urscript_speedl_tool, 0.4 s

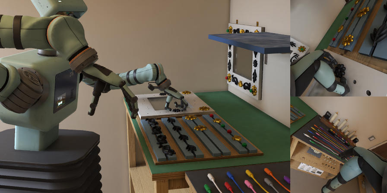R -80 232 787, 0 100 0, 98 0 -21, 81, tips 13 -10 103, 18 89 104, 3 90 105. L 124 470 1568, 0 100 0, -97 0 24, 26, tips 13 -13 91, 13 -66 91, 5 -36 61. Base. Camera 495, -1 24 97, 100 3 0

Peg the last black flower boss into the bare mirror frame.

speedl(in_tool([0.000, 0.000, 0.000, 0.00, 0.00, 0.00]), a=5) # right
rq_move(0) # right
set_thumb([0.000, 0.000, 0.000]) # right
set_index([0.000, 0.000, 0.000]) # right
set_middle([0.000, 0.000, 0.000]) # right
speedl(in_tool([0.041, -0.014, -0.069, 0.00, 0.00, 0.00]), a=5) # left
rq_move(185) # left
set_thumb([0.001, -0.007, 0.000]) # left
set_index([0.001, 0.008, 0.000]) # left
set_middle([0.000, 0.000, 0.000]) # left
set_base([0.000, 0.000, 0.000])
